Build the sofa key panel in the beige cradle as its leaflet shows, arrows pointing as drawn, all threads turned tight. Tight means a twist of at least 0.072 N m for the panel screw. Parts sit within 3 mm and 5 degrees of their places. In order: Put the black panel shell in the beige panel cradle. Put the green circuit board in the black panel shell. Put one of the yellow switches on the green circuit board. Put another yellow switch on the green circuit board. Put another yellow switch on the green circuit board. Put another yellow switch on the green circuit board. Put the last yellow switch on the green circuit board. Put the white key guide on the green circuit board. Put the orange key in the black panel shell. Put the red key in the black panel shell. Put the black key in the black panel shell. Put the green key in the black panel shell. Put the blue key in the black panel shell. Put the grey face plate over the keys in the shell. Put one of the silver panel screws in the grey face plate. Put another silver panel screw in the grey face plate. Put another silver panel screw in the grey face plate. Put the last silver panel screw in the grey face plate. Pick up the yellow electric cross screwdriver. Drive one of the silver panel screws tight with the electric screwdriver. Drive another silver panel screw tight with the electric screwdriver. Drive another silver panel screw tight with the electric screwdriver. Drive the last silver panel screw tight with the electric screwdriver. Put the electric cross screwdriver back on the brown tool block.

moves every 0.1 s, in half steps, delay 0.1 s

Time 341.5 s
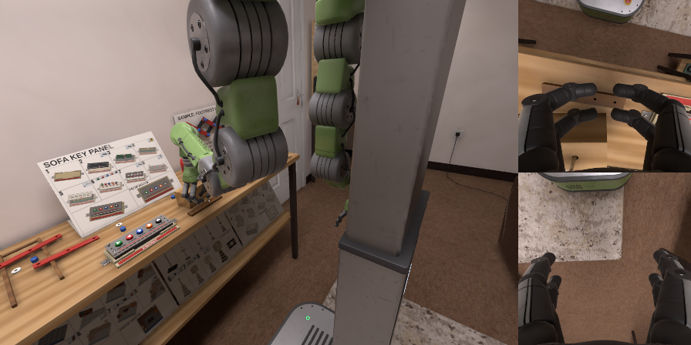C525 R592678464501600500423500563126t518426647i518574647m482574647r482426647e548577416 L436611444503600497445500417018t518517631i518483631m482483630r482517631e473557380

L519508540502514501500
L514506531
L508504517
L503504504
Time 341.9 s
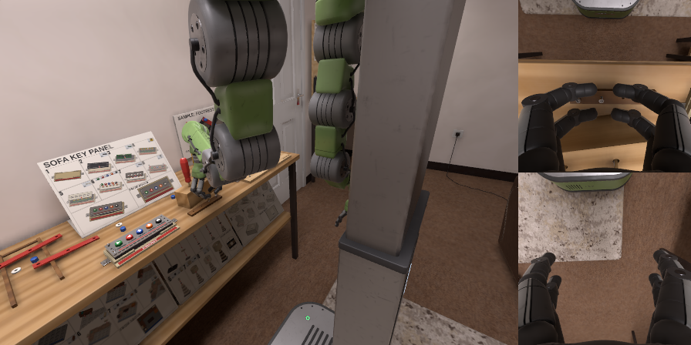C525 R592678464500600500423500563126t518426647i518574647m482574647r482426647e548577416 L440613452503600497437499422018t518517631i518483631m482483630r482517631e473555385

hold
hold
hold
hold
